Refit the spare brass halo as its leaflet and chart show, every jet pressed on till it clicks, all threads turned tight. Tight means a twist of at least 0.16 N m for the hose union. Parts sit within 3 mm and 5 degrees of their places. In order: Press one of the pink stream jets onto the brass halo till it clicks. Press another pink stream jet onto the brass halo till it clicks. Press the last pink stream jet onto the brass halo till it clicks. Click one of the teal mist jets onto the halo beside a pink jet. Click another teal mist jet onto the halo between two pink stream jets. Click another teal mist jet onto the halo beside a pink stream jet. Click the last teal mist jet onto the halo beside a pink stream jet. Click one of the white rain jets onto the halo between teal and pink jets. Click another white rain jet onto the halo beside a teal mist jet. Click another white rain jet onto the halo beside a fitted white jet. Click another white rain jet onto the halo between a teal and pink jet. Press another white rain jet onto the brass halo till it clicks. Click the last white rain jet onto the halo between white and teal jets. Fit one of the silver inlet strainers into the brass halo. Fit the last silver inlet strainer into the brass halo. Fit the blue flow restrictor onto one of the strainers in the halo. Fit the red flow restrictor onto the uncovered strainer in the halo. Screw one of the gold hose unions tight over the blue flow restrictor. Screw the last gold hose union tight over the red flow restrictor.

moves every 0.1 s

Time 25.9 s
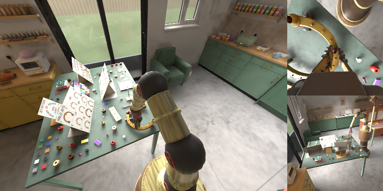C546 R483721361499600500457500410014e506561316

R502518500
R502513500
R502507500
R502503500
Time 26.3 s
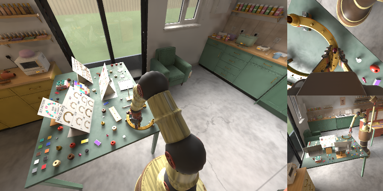C546 R484721361499600500457500410014e507561315

R502500500
R502499500
hold
hold
R502499500501501500513
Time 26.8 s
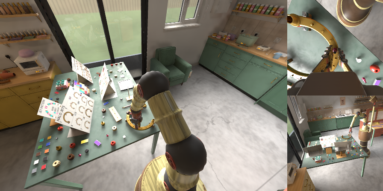C546 R484720359500600500457500410014e508560313

hold
R502499500500500500500
hold
hold
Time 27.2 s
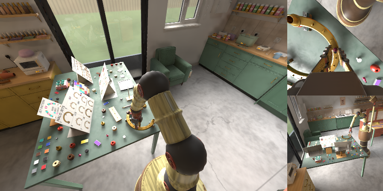C546 R484720360500600500457500410025e508560312

hold
R501493498
R501480499
R501466499
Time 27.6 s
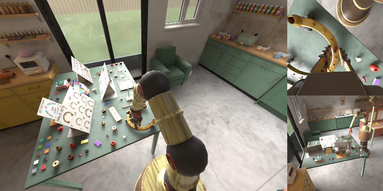C546 R484719359500600500457500410027e509558310

R500456498500499500500
R490458494500495500500
R475472487500488500500
R462487482500483499500
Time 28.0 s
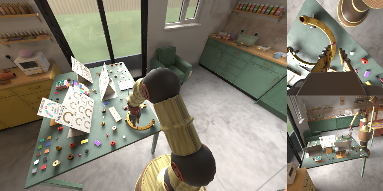C546 R481703358499600501461501408027e511550300

R457496480499481499500
R457498480499481500500
R459499479499481501500
R459498479500480501500
